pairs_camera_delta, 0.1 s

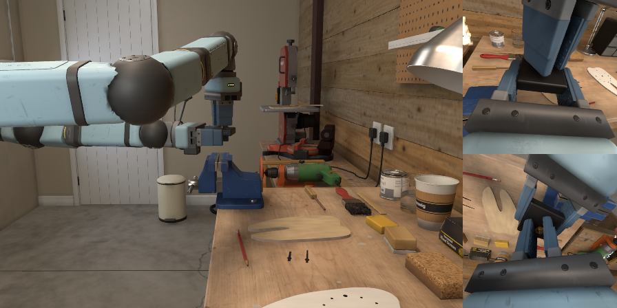R -22 -82 963, 1 98 19, -46 -16 87, 14. L -26 -45 972, 98 3 -20, -20 19 -96, 55. Camera 341, -1 -98 -19

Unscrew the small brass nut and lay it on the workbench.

R: position x=+0 y=-3 z=-1 rotation rx=-0.1 ry=-10.3 rz=-2.0 grip=-14 | L: position x=+0 y=+0 z=+0 rotation rx=+0.0 ry=-0.1 rz=+0.0 grip=-10
